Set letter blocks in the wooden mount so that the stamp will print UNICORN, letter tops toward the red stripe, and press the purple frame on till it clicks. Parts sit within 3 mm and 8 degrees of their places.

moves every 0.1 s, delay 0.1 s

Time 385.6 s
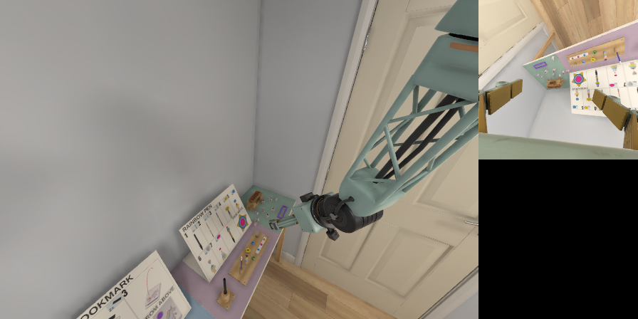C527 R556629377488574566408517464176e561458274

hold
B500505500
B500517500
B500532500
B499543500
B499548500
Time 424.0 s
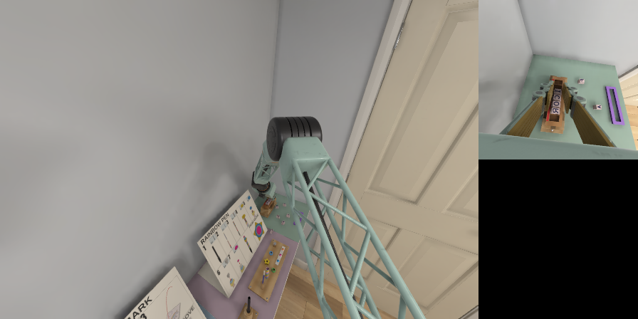C527 R556690479533579552585500447032e537537356

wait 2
R500497500
R500492500
R500484499499500500500
R501479497498499499500
R504482492495495497500
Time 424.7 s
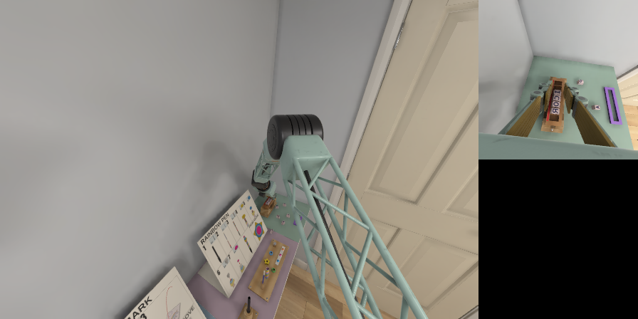C527 R556687479533579552585500447032e537534354

R507490486491491495500
R509497482488488493500
R510499479486486493500
R511501478485485494500
R511501478485484496500
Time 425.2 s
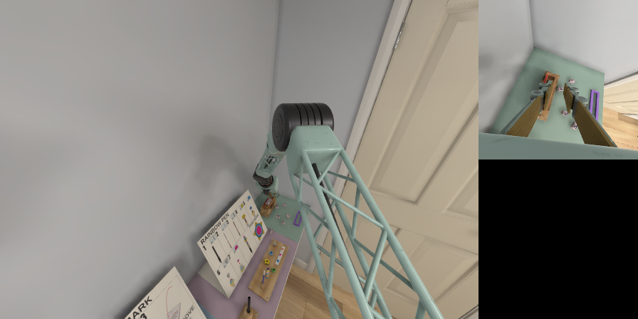C527 R560681470532584544593481467032e541526350

R510500478485484497500
R510500478485484497500
R510501478485484498500
R510501478486483500500
R510501478486483501500
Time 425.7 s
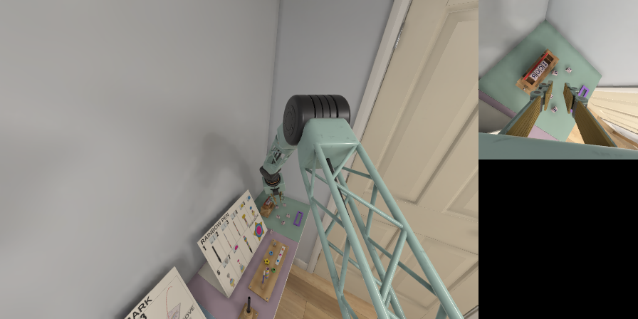C527 R565682459527591532596471500032e546522348

R511502479486484502500
R510507479486483504500
R510515479485483505500
R511523478485482507500
R510530478486482510500
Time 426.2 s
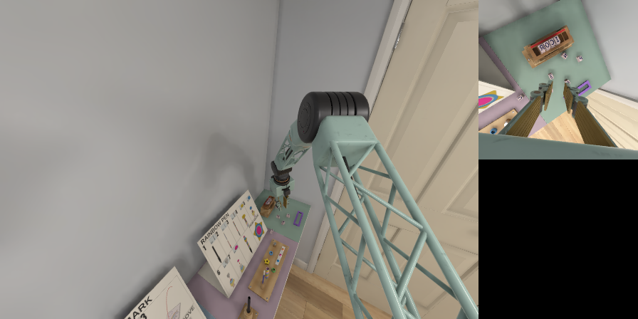C527 R571686446515598514589481540032e558524349

R509532482489485510500
R506532488492489508500
R503526493496494506500
R502516496498498503500
R501507499
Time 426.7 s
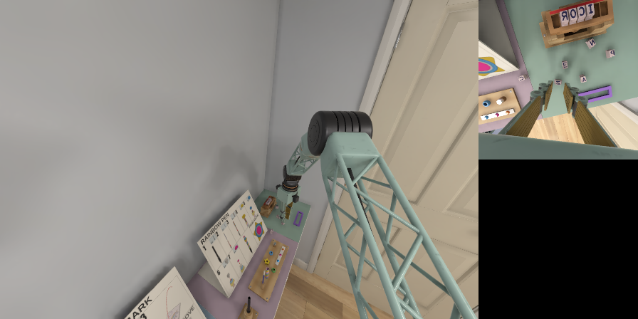C527 R574700439501600501580499560032e566533354

hold
R500500500
hold
hold
R500504500
R500507500
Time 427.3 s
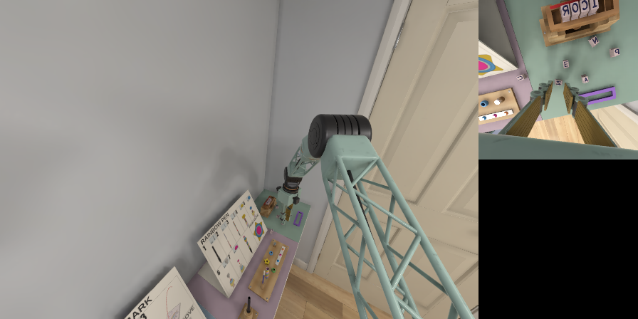C527 R575702439500600500580500560032e567535355

R500510500
R500510500
R500509500
R500506499
hold
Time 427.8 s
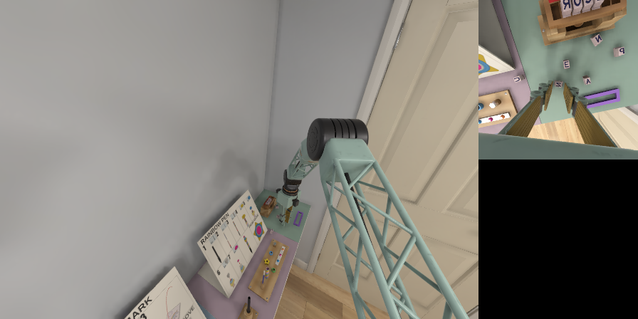C527 R575707439500600500580500560032e567539357

hold
hold
R500500501500499500468
hold
R499500500
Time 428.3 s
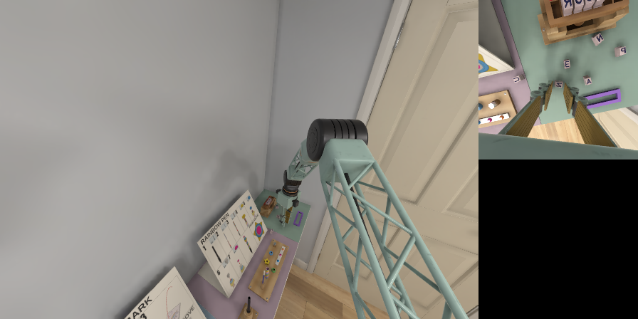C527 R575707439500600500580500561032e567539357

hold
hold
hold
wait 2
R500497502500498500500
R499492506500493500500
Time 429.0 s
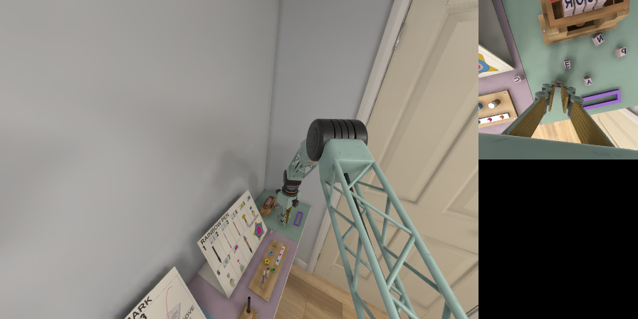C527 R574707439500600500580500561017e566538357

R496483514499483500500
R493474521499474500500
R491468527499469500500
R491466529499466501500
R491469530499465501500
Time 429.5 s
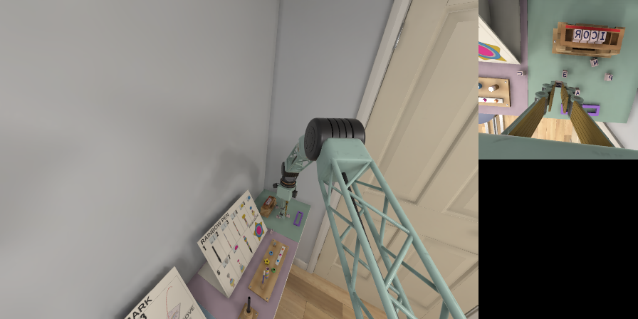C527 R572696448500600499553501585017e564538357

R491473530499465501500
R490483530500465501500
R490493530501465501500
R491499530501465501500
R491500530501465501500
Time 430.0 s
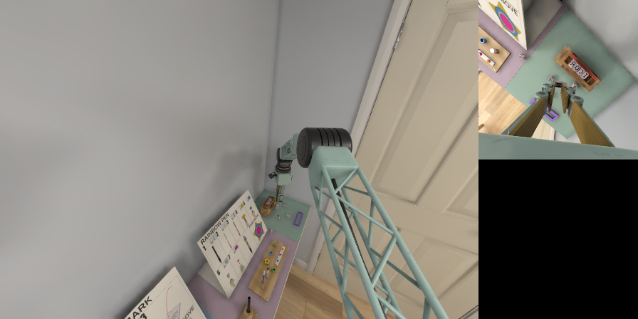C527 R566684465500600496482503598017e560551362

R491502530502465501500
R491503530503465501500
R491502529503466501500
R491502526503470501500
R493504519503478501500
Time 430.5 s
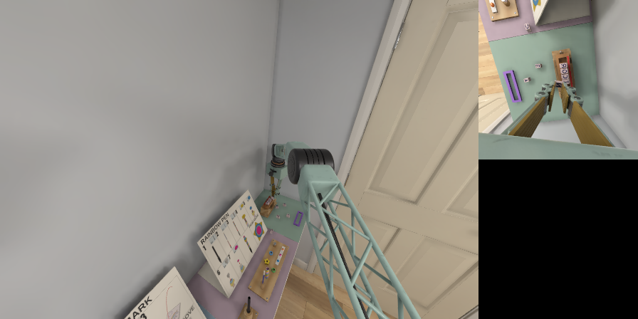C527 R562683479500600498430502571017e558567368

R496505512502487500500
R499505506502494500500
R500504502
hold
hold
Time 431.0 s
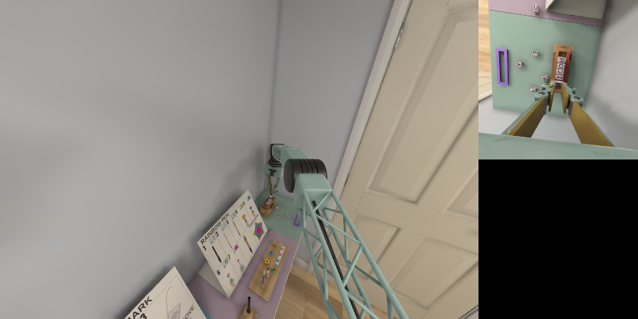C527 R559685485500600500415500553017e557575370

R500500500
hold
R500501500
R500503500
R500505500
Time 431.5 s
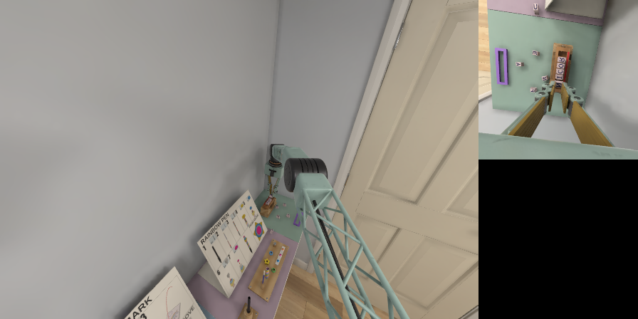C527 R559686485500600500416500554017e557575370

R500506500
R500505500
R500505500
R500506500
R500506500
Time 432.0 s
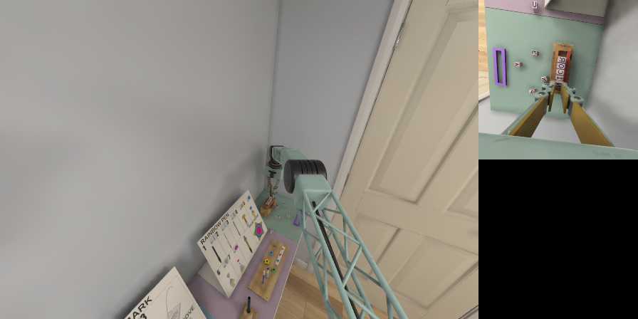C527 R559689485500600500416500554017e557577370

R500505500
R500505500
R500505500
hold
R501501500500500500515
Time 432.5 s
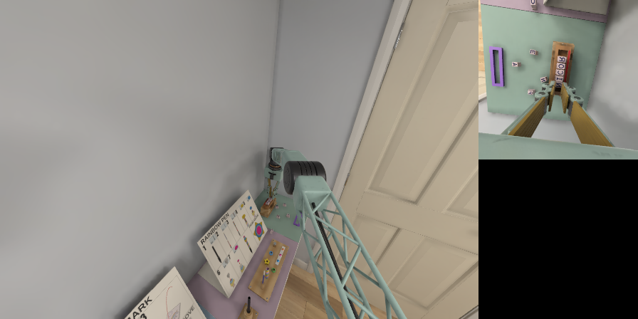C527 R559692485500600500416499554017e557578370

hold
hold
hold
hold
hold
R499497499
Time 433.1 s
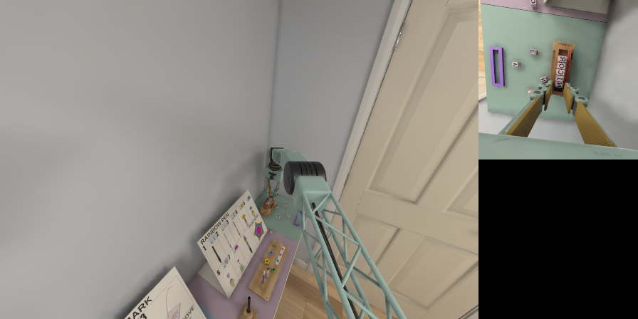C527 R560692485500600501416499554032e557578370

R500492499500501500500
R503483498500507500500
R507479497499515500490
R510482494499525500500
R513490493500532500500
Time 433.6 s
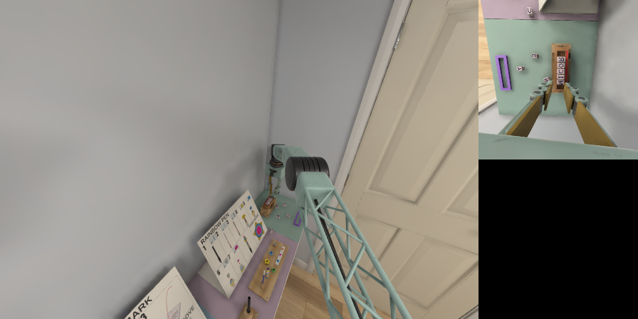C527 R562684484500600500425500566032e558573369

R515496491500536500500
R515499491500537500500
R515500491500537500500
R515502491500536500500
R513509493500532500500
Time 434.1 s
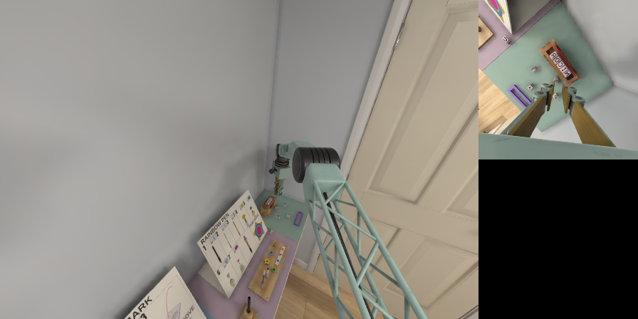C527 R570683479500600501491499600022e563562366

R510517494500525500500
R506525496500515500500
R503530498500506500500
R500530500
R500528500
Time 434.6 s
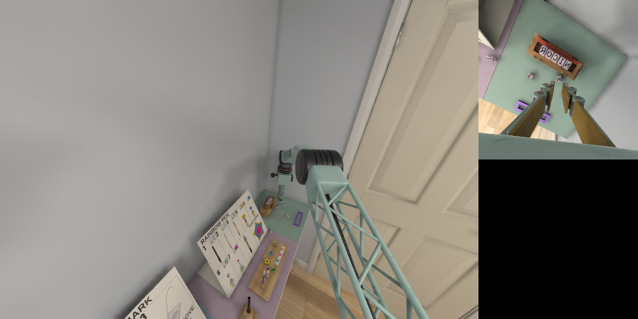C527 R573696477500600501517499599022e565567367

R500519500
R500510501500500500500
R500503500
hold
hold
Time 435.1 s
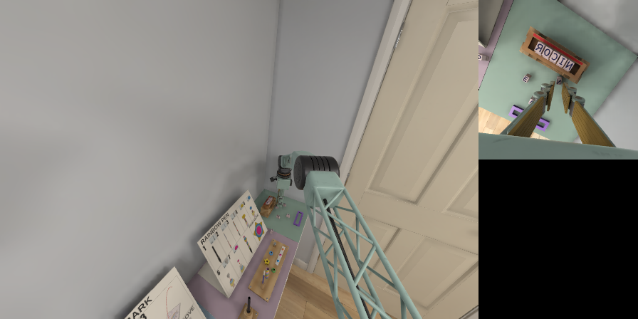C527 R573702477500600500517500599022e565572368

hold
R500504500
R500507500
R500510500
R500510500
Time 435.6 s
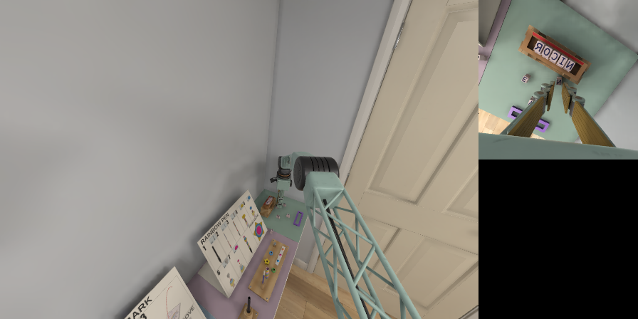C527 R573705477500600500517500599022e565573369

R500508500
R500505500
hold
R500501500500500500478
hold
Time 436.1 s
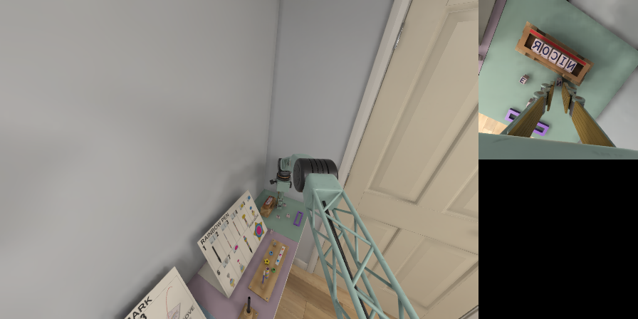C527 R573707477500600500517500599022e565575369

hold
hold
hold
hold
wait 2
R502497497
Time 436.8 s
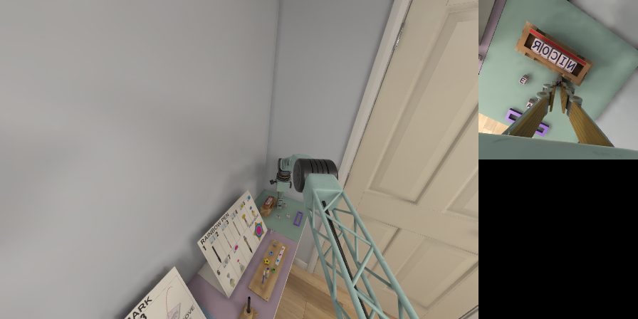C527 R573707477500600500517500599013e565575369

R507494493
R515491486
R520491480
R518498482
R511505489
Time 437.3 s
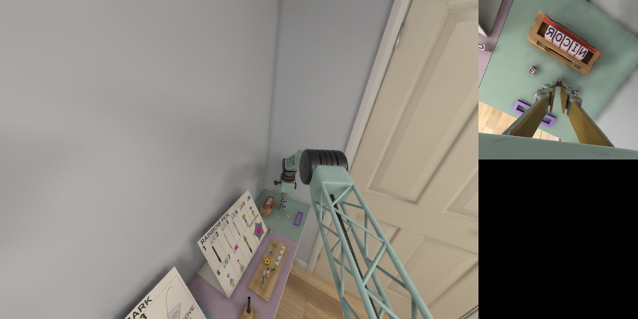C527 R580704471500600502517498599013e569565367

R505509495
R501506498499500499519
R500502500
hold
hold
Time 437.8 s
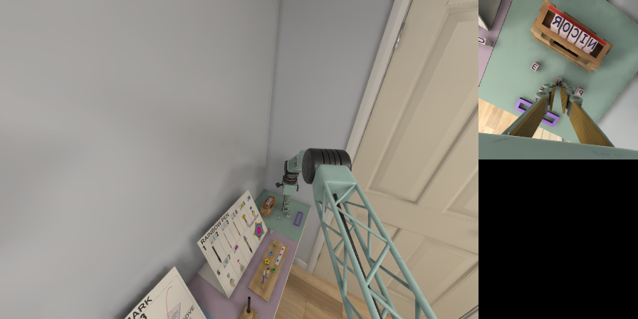C527 R582707468500600500517500599026e571564366

hold
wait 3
R500497500
R500492500
R499483499501500501500
R497477496501500503500
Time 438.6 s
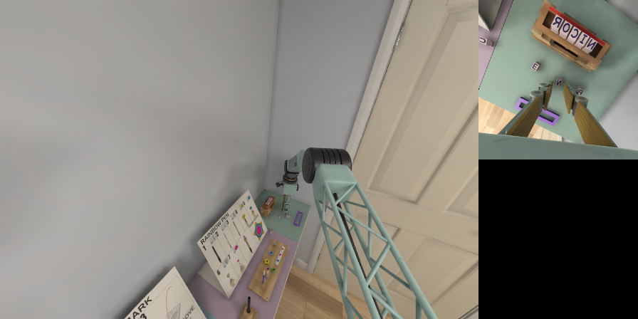C527 R582705468500600500517500599032e570563366

R490479486503500508500
R483488475505501514500
R477494466507503518500
R474497462507504519500
R473499459505506519500
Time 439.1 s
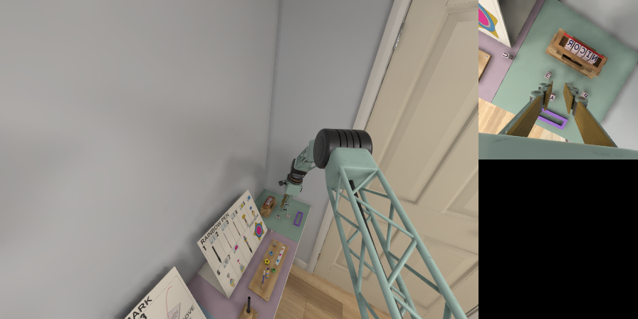C527 R574697457481598511520493598032e577539356

R473499459504506519500
R472500459502506518500
R472500459501507518500
R472500461500507518500
R475501463500507516500
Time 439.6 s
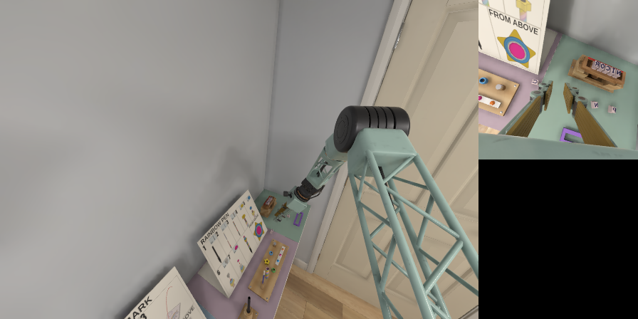C527 R559697435456587522535494593032e583527348

R481505473500505513500
R487508483500502509500
R493510492499500505500
R496507496
R499504499
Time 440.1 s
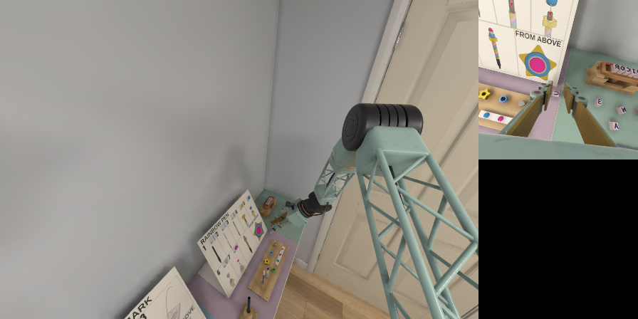C527 R552700424445579527543498590032e586528348

hold
hold
hold
R500504500
R500507501
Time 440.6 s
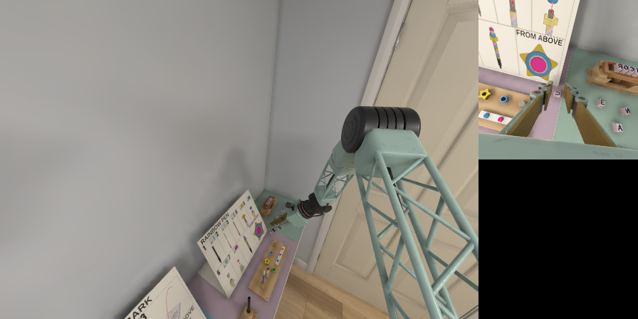C527 R552701424445579526542500591032e586530349

R500510501
R500510500
R501508500
R501505500
R500502500
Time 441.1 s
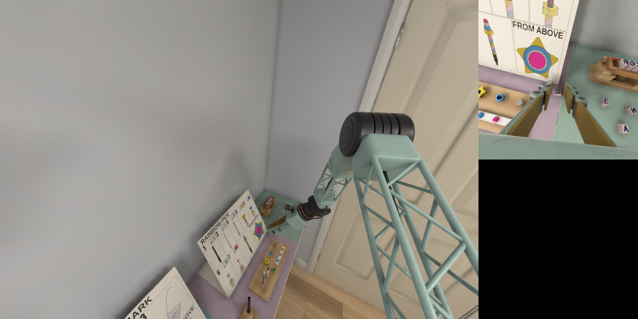C527 R552706424444579526542500591032e587533351

hold
hold
R500500500500500500468
hold
hold
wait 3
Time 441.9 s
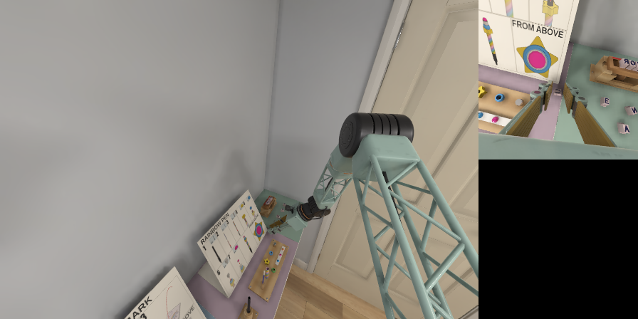C527 R552706424444579526542500591022e587533351

hold
hold
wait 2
R501496502499501498500
R501492505497503496500
R501483509494506492500
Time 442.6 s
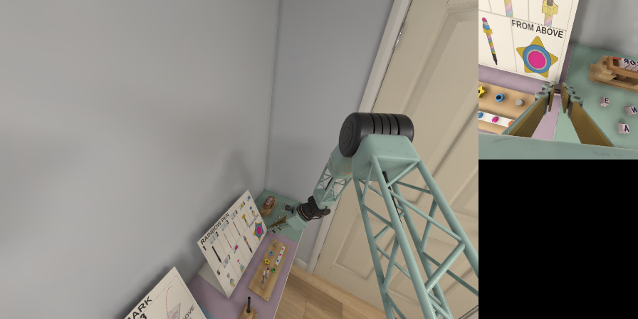C527 R552705424445579526543500590017e586533351

R501477514493508488500
R502472516494510486500
R502473516496511487500
R502474516497512488500
R502475516498513489500
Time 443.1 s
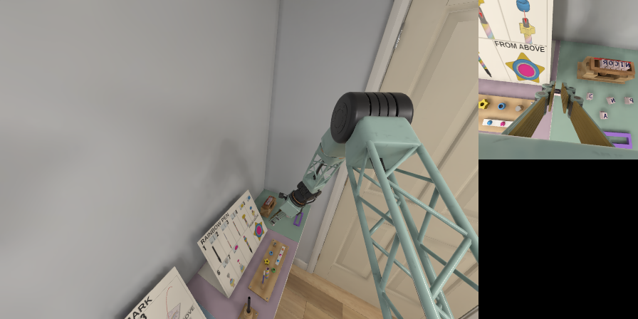C527 R553694431464590525556500583017e574520345

R502479517499514491500
R502483518500514492500
R502489518501514493500
R502494518502515494500
R503498519503516496500
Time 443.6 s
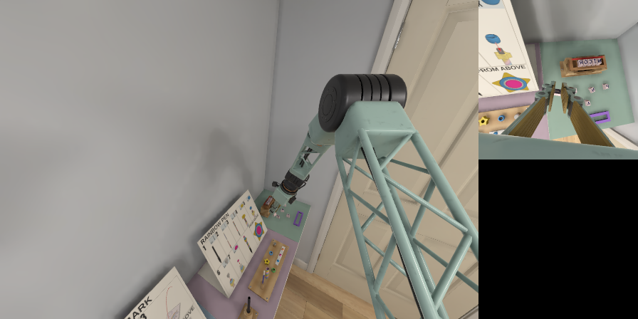C527 R555683441485594530576491564017e561512342

R502500520503516497500
R502500520503516498500
R502499521503516499500
R502500520503516500500
R503501520503516500500
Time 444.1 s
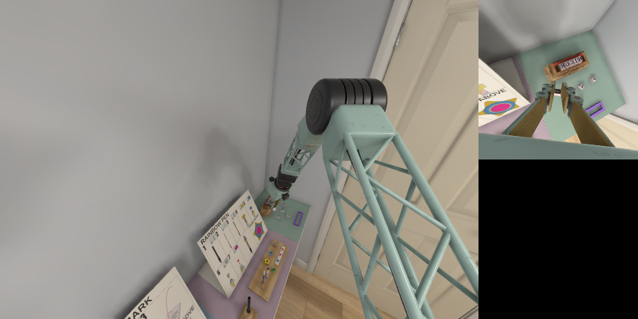C527 R556683452497593536591488539017e556516344

R503501521504517500500
R503500521504517500500
R503499521504517500500
R503500521504517500500
R503501521505517500500
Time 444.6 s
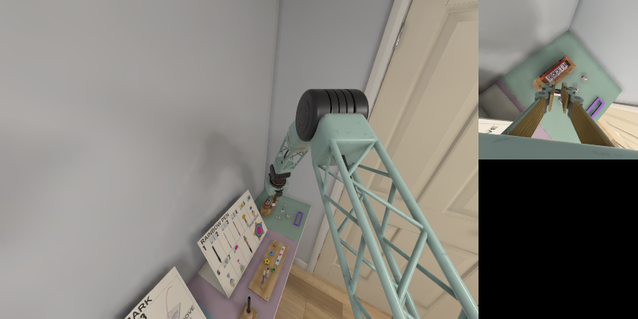C527 R557683463507592540599489509017e551521348

R504500522506517500500
R504499522506517499500
R503500522507517499500
R503499522508518499500
R504499521509518499500
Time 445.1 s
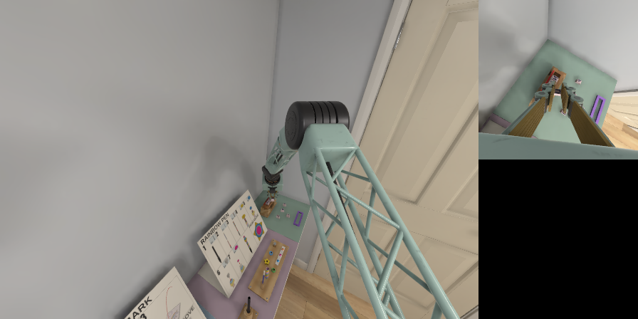C527 R558683475519588544597491476017e546529352

R503500521510517499500
R503500522512516499500
R502500519511513500500
R502502514509509500500
R501503507506505500500
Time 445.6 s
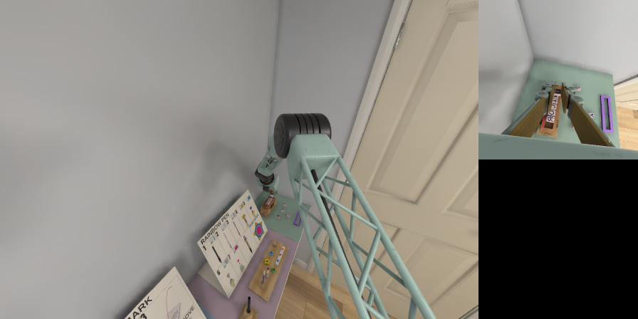C527 R560683485531581550586498449017e541536356

R500504502
hold
R500501500
hold
hold
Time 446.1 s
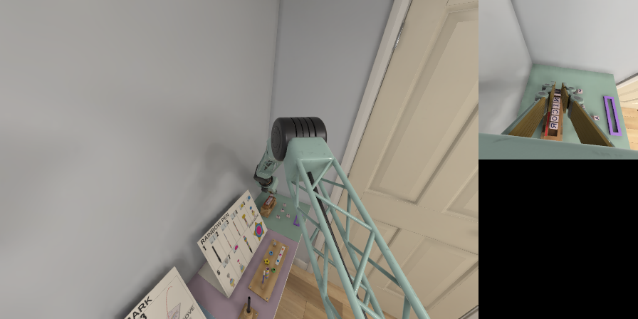C527 R560684486533579552585500447017e540537356

hold
R500502500
R500504500
R500505500
R500505499
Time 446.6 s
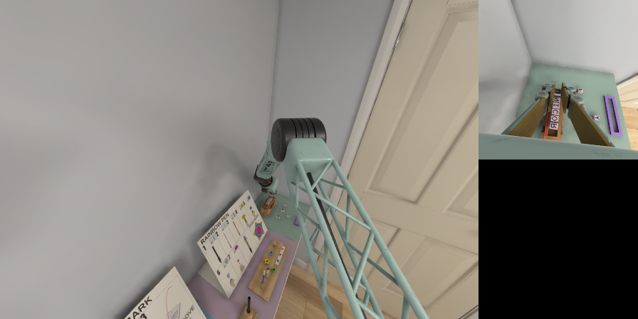C527 R560685486533579552585500447017e540538356

R500506499
R500506500
R500505500
R500505500
R500505500
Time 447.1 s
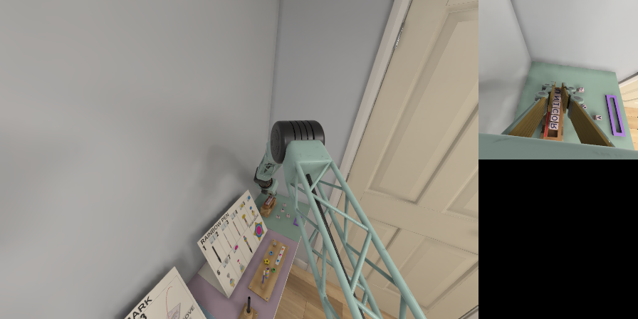C527 R560689486533579552585500447017e540540358

R501506500
R500504500
R500502500500500500515
hold
hold
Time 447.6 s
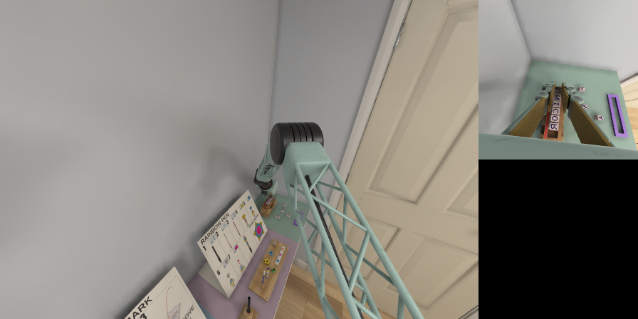C527 R560690486533579552585500447017e540541358

hold
hold
hold
R500497500
R500492500
R501484499499500499500
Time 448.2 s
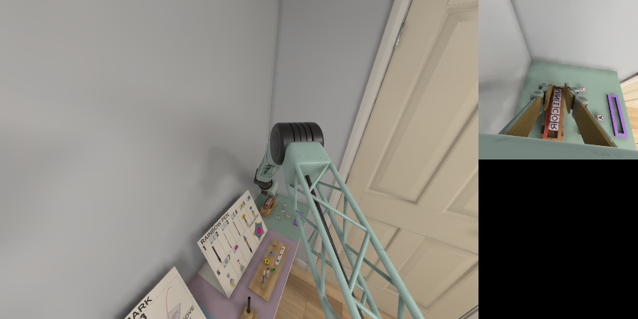C527 R560690486533579552585500447032e540541358

R502479498498500499500
R506482494494499498500
R511490490490498497500
R514498486487496497500
R515500484485495498500
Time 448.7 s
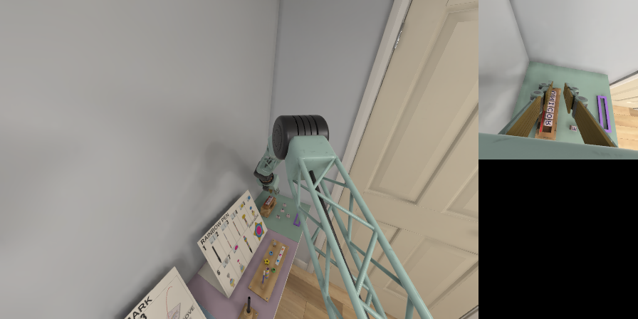C527 R564682483535582545586492449032e542535355

R516501484484494501500
R516503484484494503500
R516508483484493506500
R515515483483492509500
R516523484482491512500
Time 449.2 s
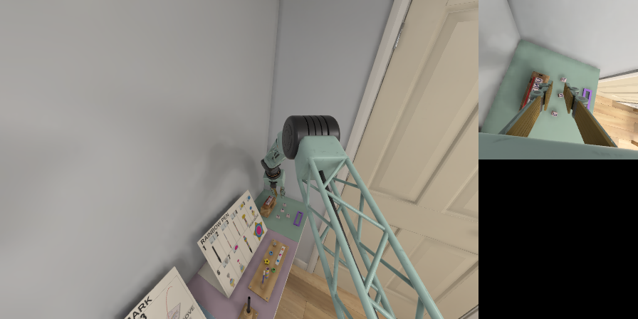C527 R571683475529592527591483463032e550536357

R515529484482490515500
R512532486485491516500
R509533490489493513500
R505527494493496509500
R503518498497498505500
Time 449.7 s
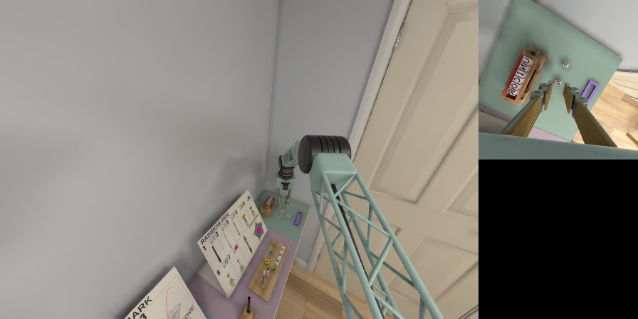C527 R578699467503600501598497482032e567557364

R502509499
hold
hold
hold
R500503500
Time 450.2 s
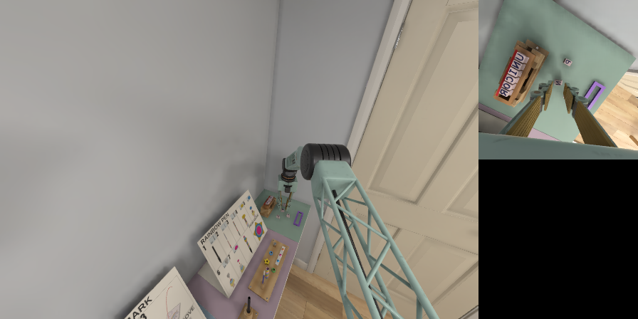C527 R578702467501600500599499483032e568559365

R500507501
R500511501
R499511500
R499509500
R500504500
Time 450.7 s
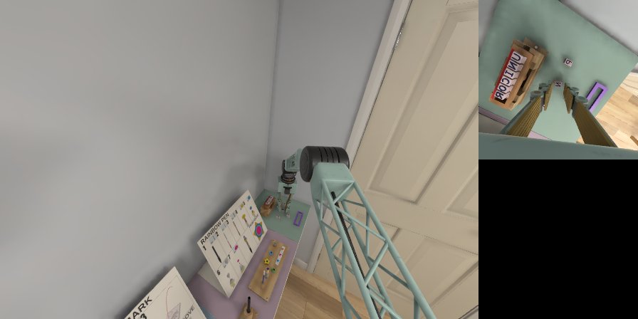C527 R578706467500600499599499483032e568562366

hold
R500500500
hold
R500501500500500500468
hold
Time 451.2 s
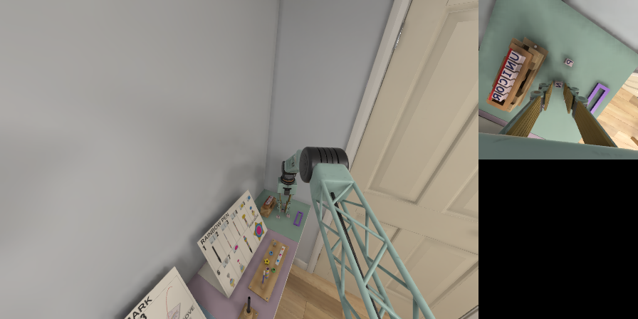C527 R578707467501600500599499483032e568563366

hold
hold
hold
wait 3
R500496500
R500492500
